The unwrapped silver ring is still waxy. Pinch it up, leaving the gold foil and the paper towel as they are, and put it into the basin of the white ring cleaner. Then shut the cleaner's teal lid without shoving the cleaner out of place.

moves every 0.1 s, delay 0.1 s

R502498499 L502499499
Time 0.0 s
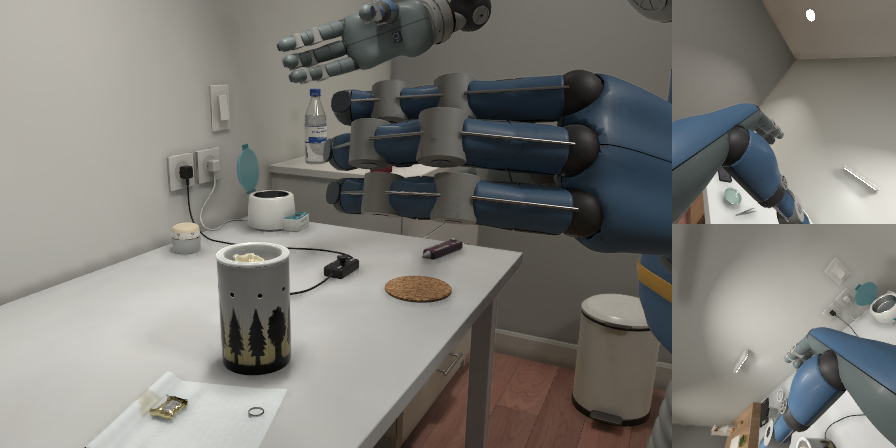C515 R498490534443510419424531557154t526483696i537667699m507668700r478668694e558386522 L518519368417515553555538575154t526517696i537333699m507332700r478331694e601471268

Ri499500500m500497500
Ri496500500m500469498r500484502
Ri493500499m501431477r500434490
Ri492500499m503415440r502407454 L501498500
Ri494501499m503440433r504422417
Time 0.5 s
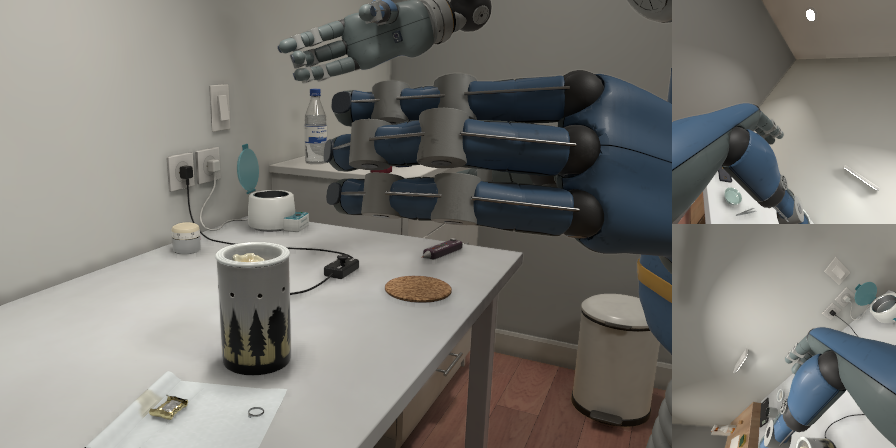C515 R498490534443510419424532557131t526483696i531666698m507612686r478620691e558386522 L518519368417515553555538575154t526517696i537333699m507332700r478331694e601471268

Rm503475453r504465427
Ri499500500m501494482
Rm500498490
R501498499t500501500i500499500m500500493
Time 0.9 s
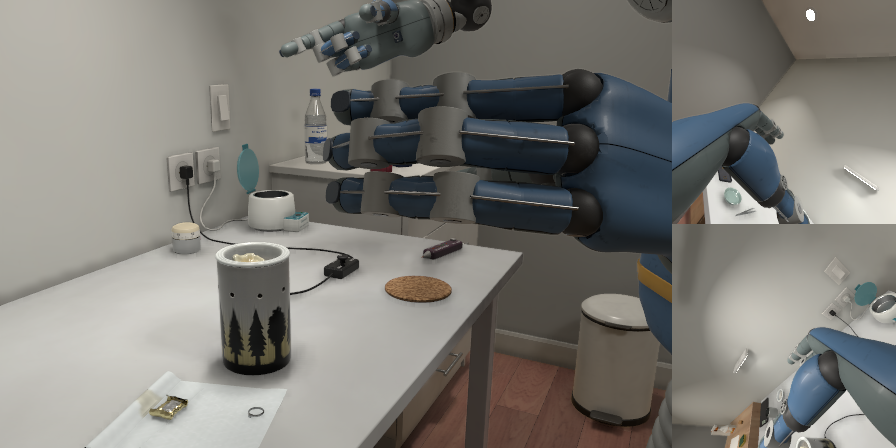C515 R498490534443510419424532557110t526482696i527668697m511570626r482564608e558386522 L518519368417515553555538575154t526517696i537333699m507332700r478331694e601471268

R497500496503501501500t500509502i499491503
R491503492508502502500t500514502i499486502
R482508483514504503500t500514501i500482501
R473514472518504504500i500488500
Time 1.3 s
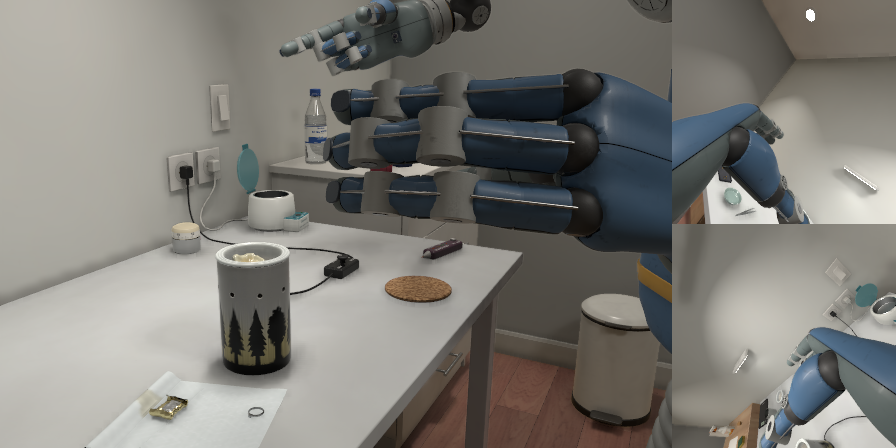C515 R496491533442512420425528559095t527492698i526655700m511570620r482564607e557386519 L518518368417515553555538575154t526517696i537333699m507332700r478331694e601471268

R466519461521505505500t500504500i500489500e476509450
R463524452523505505500i500487500e472514440
R463527446524506505500t500503498i500488500e471518431
R465528441524506505500t500510500i500489500e473522424 L502499499
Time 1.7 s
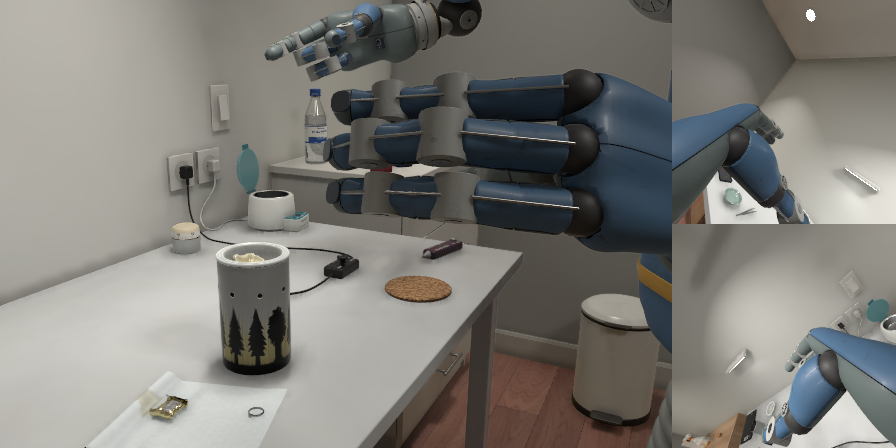C515 R484498522437526427427510567079t527499698i527637700m511570620r482564607e549389503 L518519368417515553555538575154t526517696i537333699m507332700r478331694e601471268

R468529438524505505500t500512500i500488500e476526418
R471530435524505505500t500511500i500488495e481529412
R473531433525504505500t500510500i502488488e487533408
R476531432525504505500t500511500i504488480e494536404
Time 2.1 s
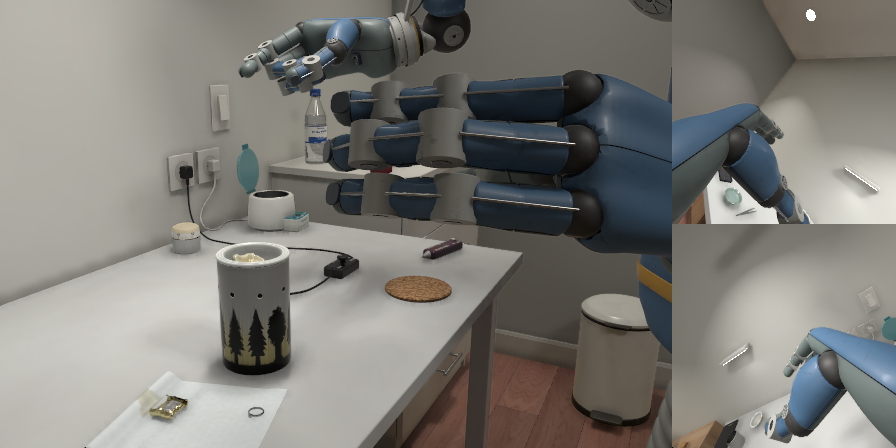C515 R473508504431540440431487571058t527512698i527621697m511570620r482564607e542397477 L518519368417515553555538575154t526517696i537333699m507332700r478331694e601471268

R478532431525504505500t500511500i503490485e501539403
R480533430525503505500t500510497i502490492e505534418
R482534429525503503500t501510491i501490498e507524444
R484534429524502502500t502511485i501494499e504515469
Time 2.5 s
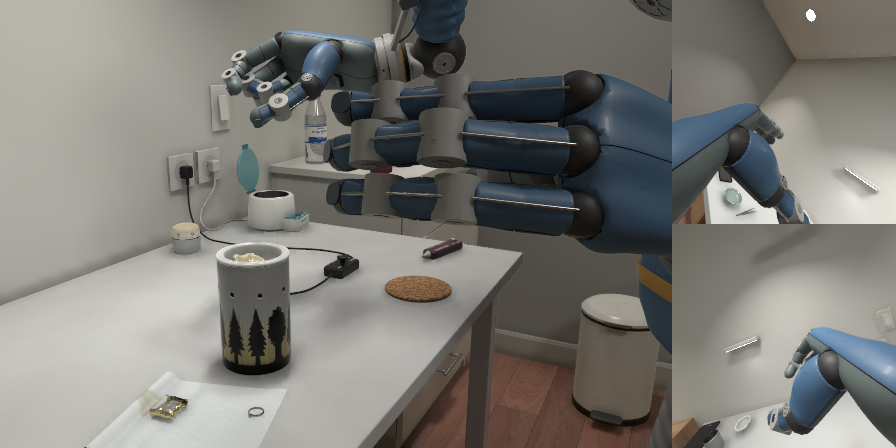C515 R465519484426551456435464567037t527526697i531607679m511570620r482564607e543407451 L518519368417515553555538575154t526517696i537333699m507332700r478331694e601471268

R486535431524501499500t502511481i501495500e501509487 L501498501
R487535431523499496500t501511486e500508490
R488536433522498493500t500509493e499506494
R490536433520496490500t500507499e498504499
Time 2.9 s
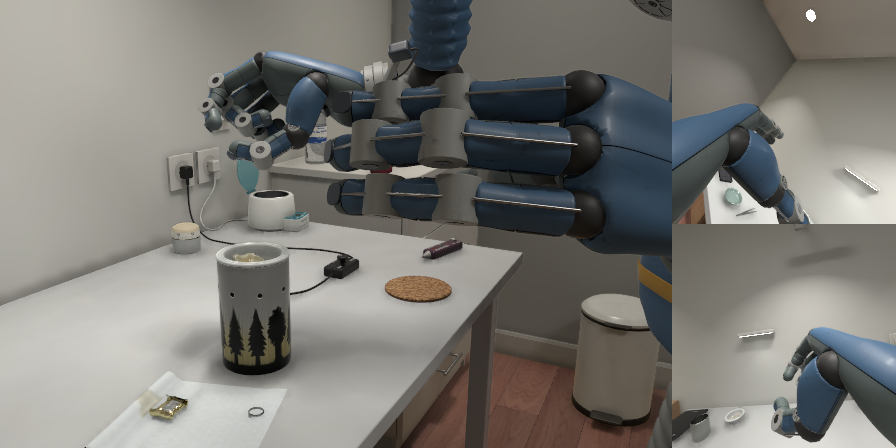C515 R459531463425561473437447557019t529541677i532601679m511570620r482564607e544410445 L518519368417515553555538575154t526517696i537333699m507332700r478331694e601471268

R492537435517494487500t500506500e498503500
R495539437514492484500e499502498
R497541439512490482500t501504499i500497499m500500498r500500498e494504505
R500543441511490481500t500502500i499500500m500499500r500500499e494507502
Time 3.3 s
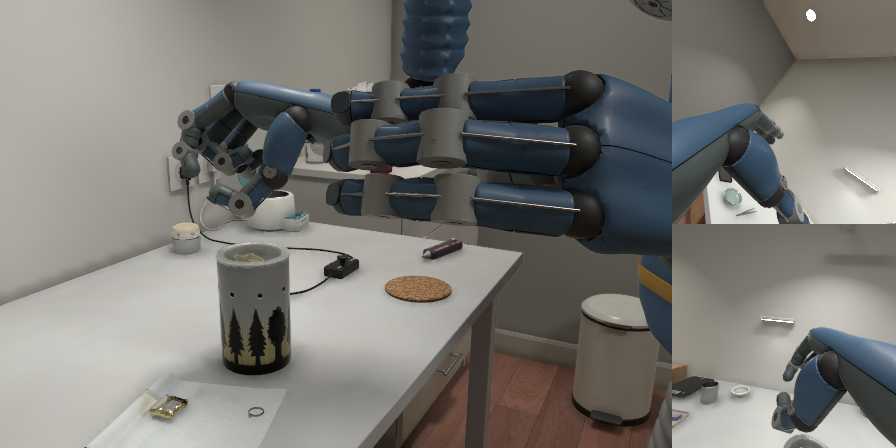C515 R457544443435574483427447544012t529548676i532601679m511570619r482564607e544411444 L518518368417515553555538575154t526517696i537333699m507332700r478331694e601471268

R504546445510490481500t500501499i500497499m500500499r500500499e495511496
R508549449509489481500t500501500i500501500m500500501r500500501e491516498
R513552455509489481500e487521499
R518556462509490482500e487526495
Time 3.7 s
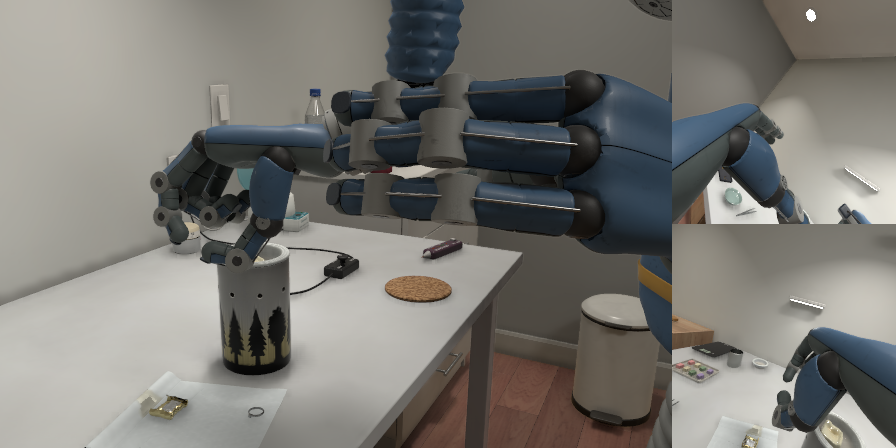C515 R459560425454588487414459530009t530550676i532599678m511570619r482564606e543414442 L518519368417515553555538575154t526517696i537333699m507332700r478331694e601471268

R523559471510490482500e487530492
R528561481510490483500e481533500
R531559493510490483500e481532503
R531555503509490484500e483530503
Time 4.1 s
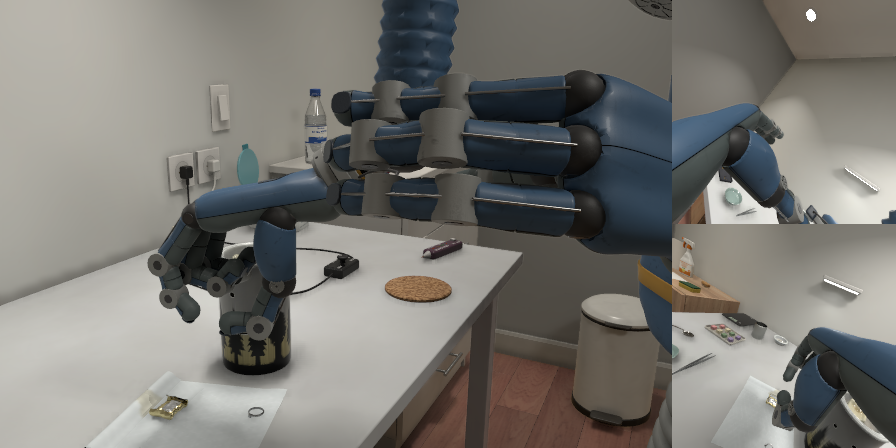C515 R467580416473596494405474517009t530550676i532600678m511570619r482564607e539423441 L518519367417515553555538575154t526517696i537333699m507332700r478331694e601471268

R529548512508491486500e488526500
R525540515507492488500e490522500
R521530516506494489500
R516521514505496491500
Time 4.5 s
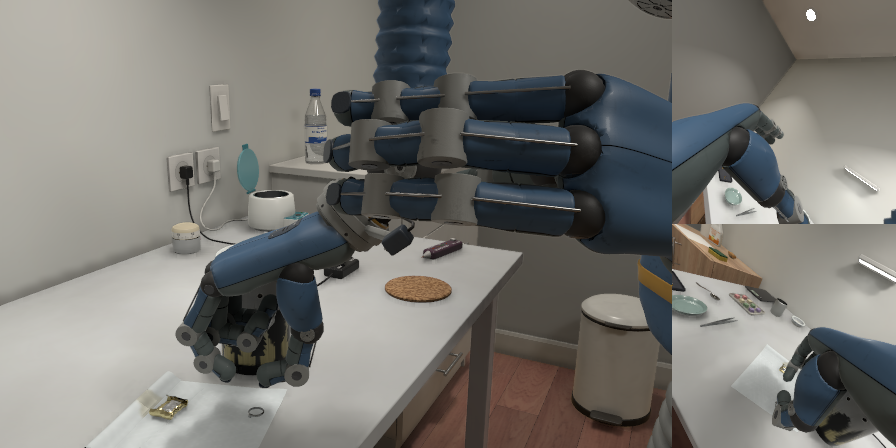C515 R476595419488599502401488506009t530550676i532600678m511570619r482564607e536429441 L518519368417515553555538575154t526517696i537333699m507332700r478331694e601471268

R511513510504497493500
hold
hold
hold
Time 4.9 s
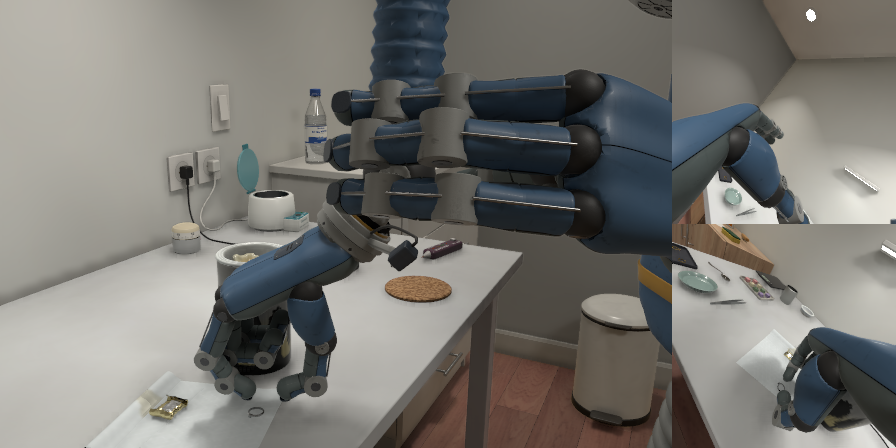C515 R480600422496600505400495502009t530550676i532600678m511570619r482564607e535430440 L518519368417515553555538575154t526517696i537333699m507332700r478331694e601471268

hold
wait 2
R501499503
R501498503
hold
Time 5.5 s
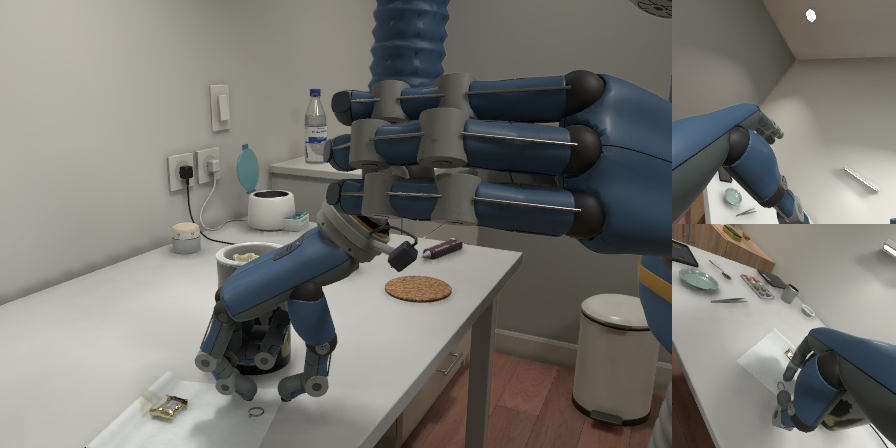C515 R480600422496600506400496502009t530550676i532600678m511570619r482564607e536430440 L518519367417515553555538575154t526517696i537333699m507332700r478331694e601471268

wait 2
R501499502
R500500502
R498501502
R496502501
R495503501
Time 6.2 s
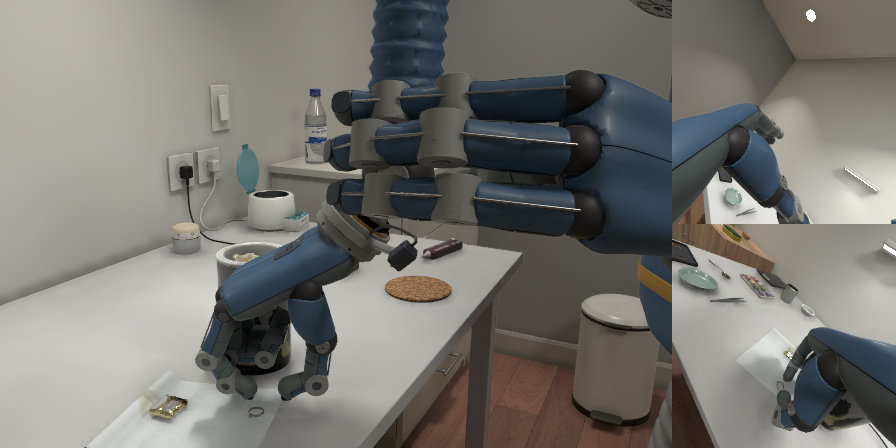C515 R480600422496600506400496502009t530550676i532600678m511570619r482564607e535430441 L518519368417515553555538575154t526517696i537333699m507332700r478331694e601471268

R495503501
R495503501
R495503501
R496504502
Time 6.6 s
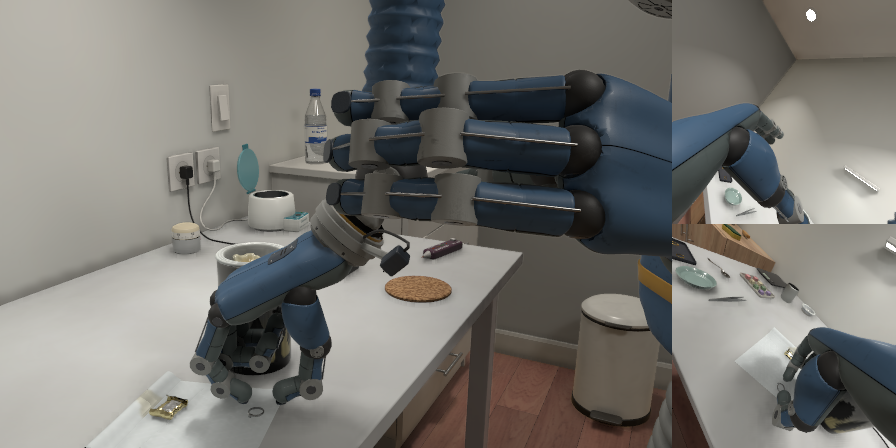C515 R478602422496600506400496502009t530550676i532600678m511570619r482564607e535432441 L518519368417515553555538575154t526517696i537333699m507332700r478331694e601471268

R496504502
R496505502
R497505501
R498505501
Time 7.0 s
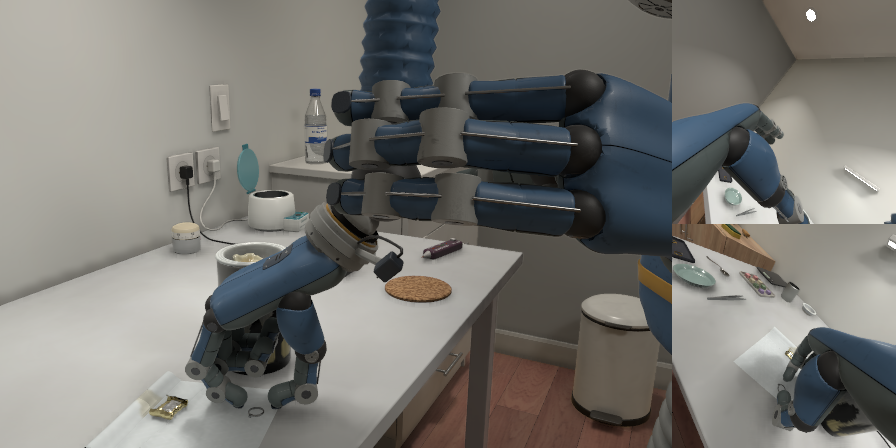C515 R476604422496600506400496502009t530550676i532600678m511570619r482564607e534434441 L518519368417515553555538575154t526517696i537333699m507332700r478331694e601471268

R499505501
R499504501
R500504501
R500503501
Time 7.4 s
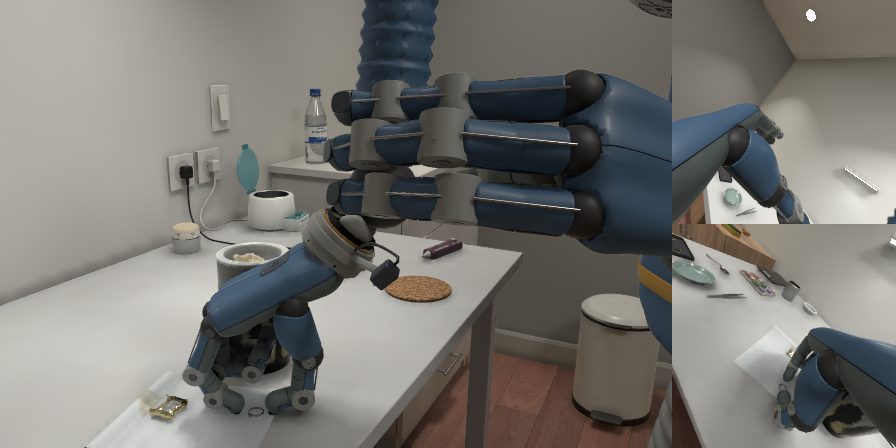C515 R476606422496600506400496502009t530550676i532600678m511570619r482564607e533436441 L518519368417515553555538575154t526517696i537333699m507332700r478331694e601471268

R501503501
R501498501
hold
hold
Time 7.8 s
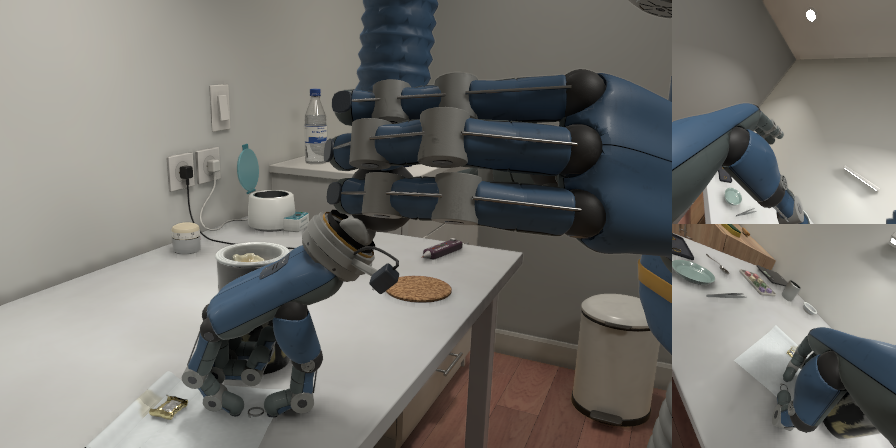C515 R476606422496600505400495502009t530550676i532600678m511570619r482564607e533436441 L518519368417515553555538575154t526517696i537333699m507332700r478331694e601471268

hold
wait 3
R501498502t500504500i500496500
Ri500495500
Rt500504500
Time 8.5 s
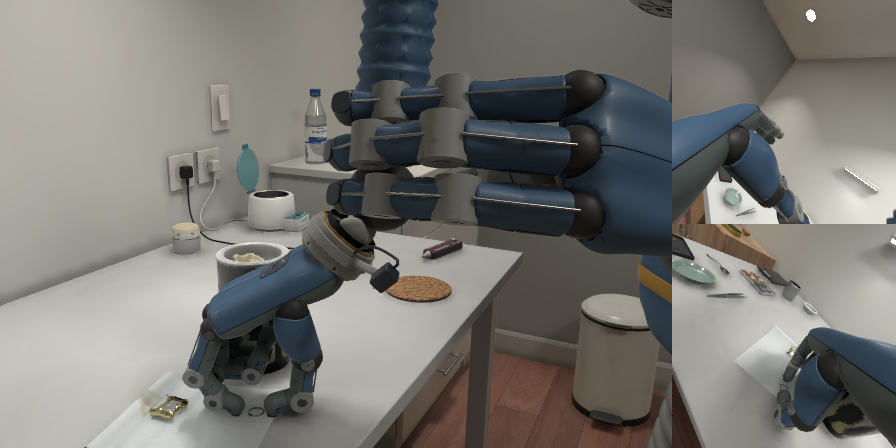C515 R476606422496600506400496502005t530553676i532597678m511570619r482564607e533436441 L518519368417515553555538575154t526517696i537333699m507332700r478331694e601471268

Rt500503500i501495500
Ri501495500
Rt500502500i501495500
Rt500498500i499500500
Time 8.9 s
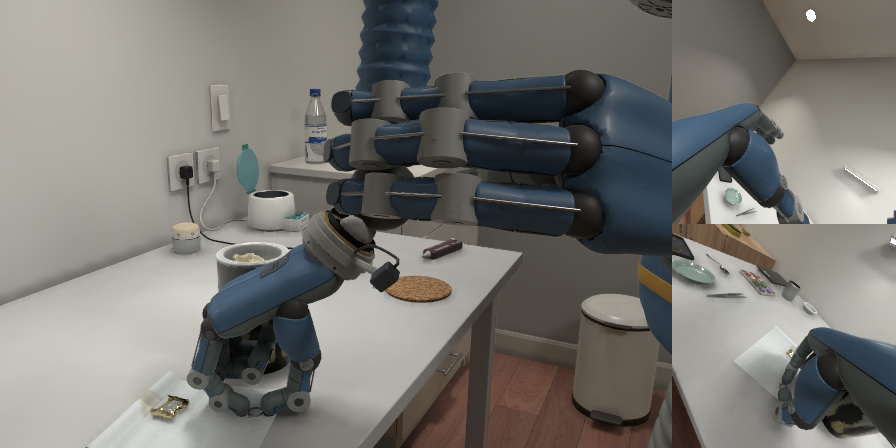C515 R476606422496600506400496502000t530555676i533593679m511570619r482564607e533436441 L518519368417515553555538575154t526517696i537333699m507332700r478331694e601471268

Rt500501499i500497499m500500499r500500498
R501498501t500503499m500499495r500500495
R500495501i501497499
R500490501m500499495r500500495
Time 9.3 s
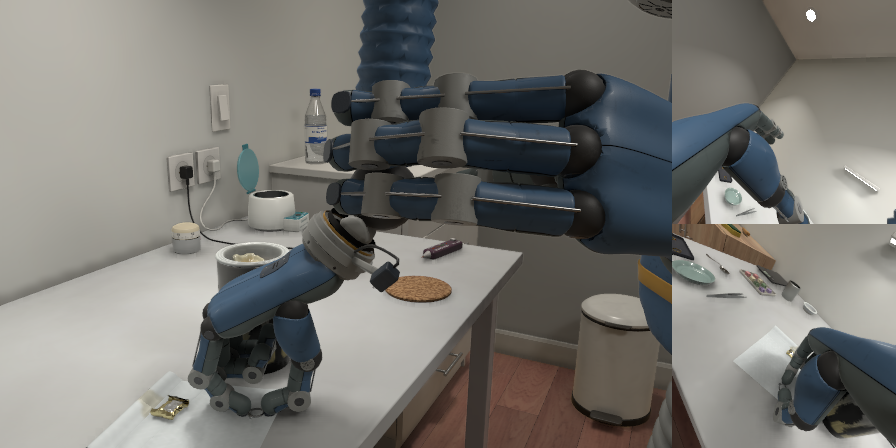C515 R476605422496600506400496502000t530555676i533592679m511569615r482564602e533436441 L518519368417515553555538575154t526517696i537333699m507332700r478331694e601471268

R500485501i500497498m500500495r500500495
R501483501m500500495
R501486501i500497499m500501496r500501497
hold
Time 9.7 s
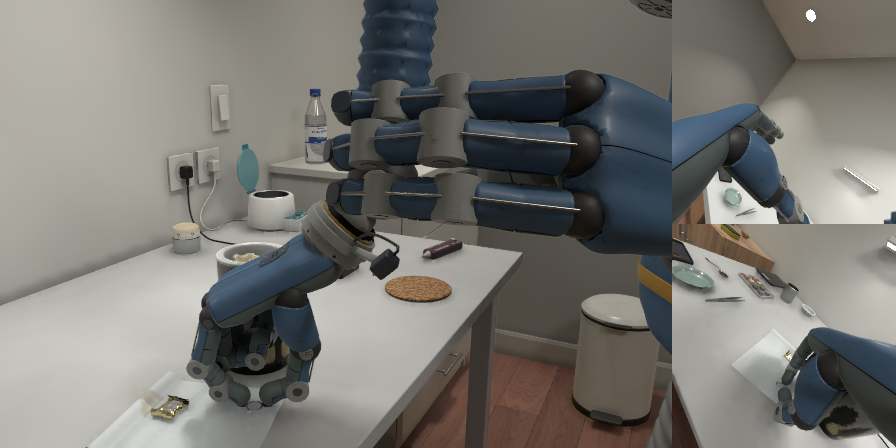C515 R476601422495600506400495502000t530556676i533591678m511569609r482565597e535432441 L518519368417515553555538575154t526517696i537333699m507332700r478331694e601471268

Rt500503499m500501498r500502498
hold
hold
hold
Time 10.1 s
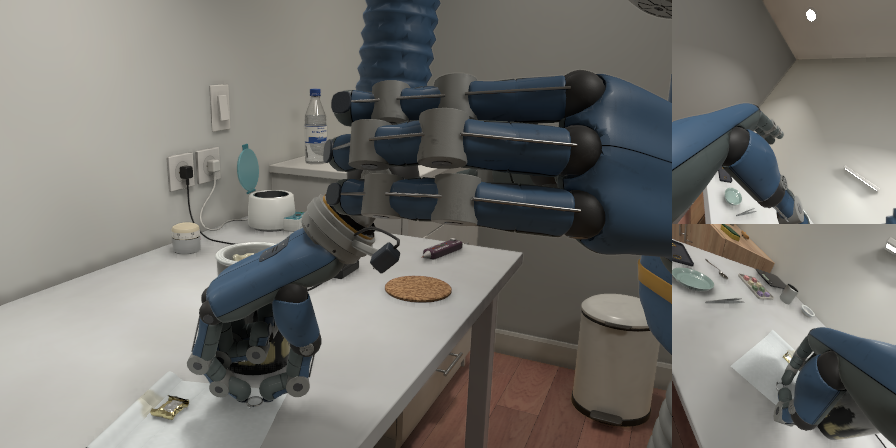C515 R476601422496600506400496502000t529556676i533591679m511570607r482567595e535431441 L518519368417515553555538575154t526517696i537333699m507332700r478331694e601471268

R509495497497503505500
R518491493494505509500
R533483490491508513500
R545477493489510516500
R553471506487512517500
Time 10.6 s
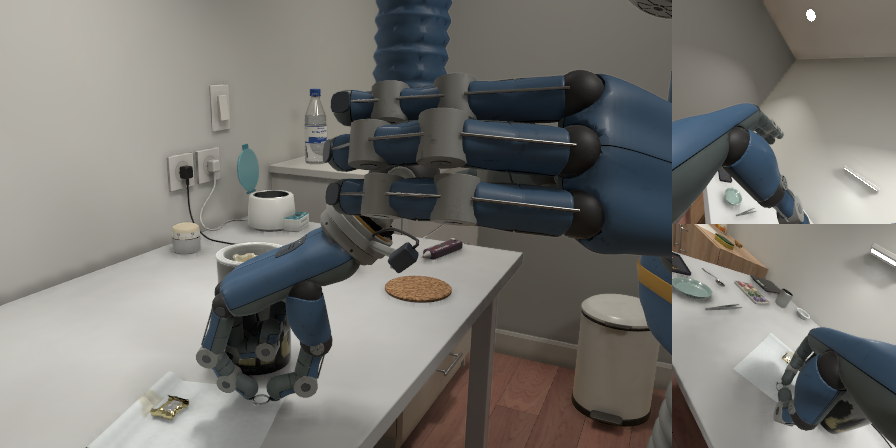C515 R481598420486599500401486509000t529556676i533591679m511570607r482567595e535431440 L518519368417515553555538575154t526517696i537333699m507332700r478331694e601471268

R556467523486512518500
R552466541485512518500
R546468554485512518500
R538472563486512518500
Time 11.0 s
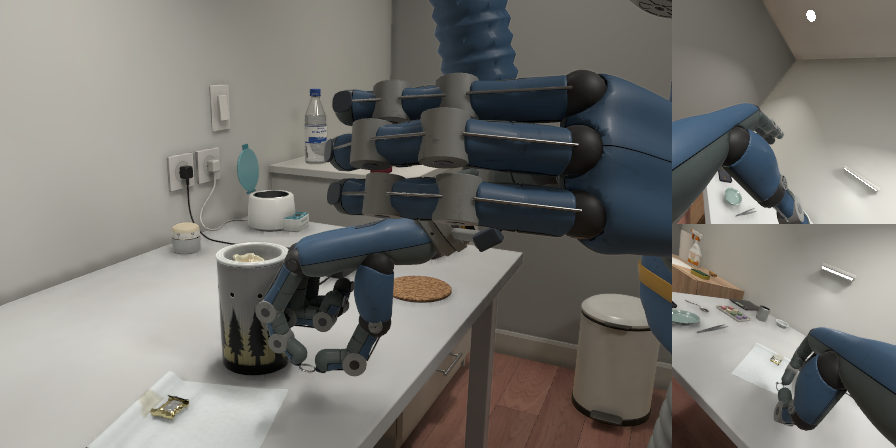C515 R496587426466593489408469524000t529556676i533591679m511570607r482567595e535434439 L519518367417515554555538575154t526517696i537333699m507332700r478331694e601471268

R532475568487512519500
R527478571489512520500
R523480573491512520500e481560510
R518482574493513519500e489560502
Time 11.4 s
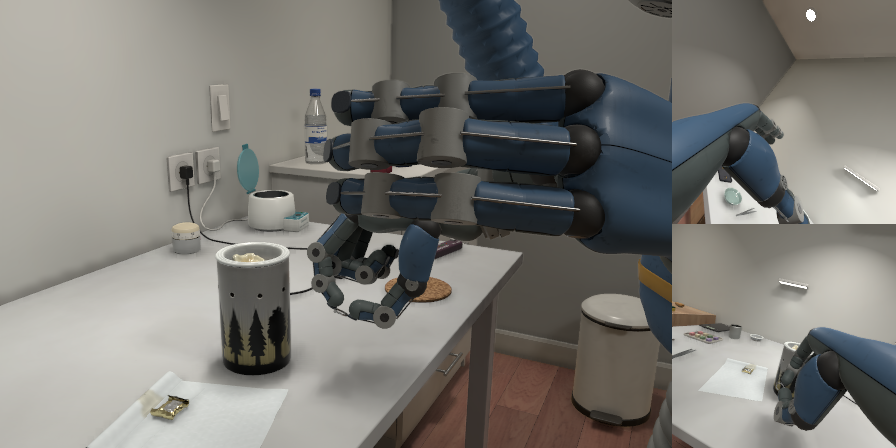C515 R505578446446582483420456541000t529556676i533591679m511570607r482567595e529448442 L518519368417515553555538575154t526517696i537333699m507332700r478331694e601471268

R515484575495514517500e497551491
R511484575497514514500e500541491
R508485574500515511500e501530493
R504485574502516508500e500518498
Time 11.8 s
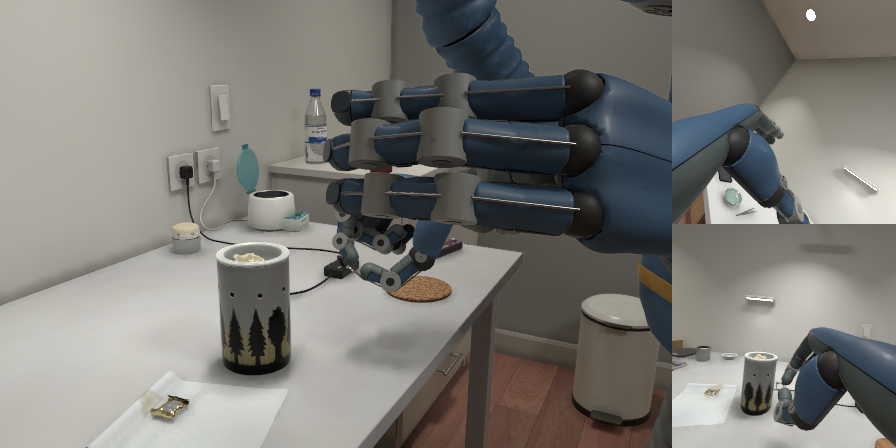C515 R508573469431571486435447553000t529556676i533591679m511570607r482567595e528463441 L518519368417515553555538575154t526517696i537333699m507332700r478331694e601471268

R501486575503516505500e495508509
R499487575504517503500e495499508
R497487576504517501500e496496511
R495489576505517501500e493493514
